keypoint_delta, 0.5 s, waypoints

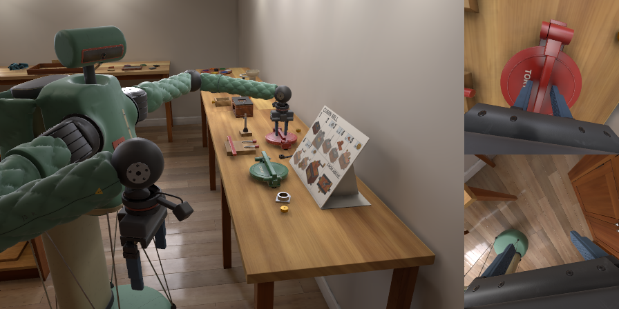R -165 471 589, 0 100 0, -18 0 -98, 110. L 246 670 1859, 0 100 1, 100 0 10, 36. Base. Camera 717, -1 39 92, 100 1 0

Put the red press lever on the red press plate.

R500500500 L452444484 B500500500
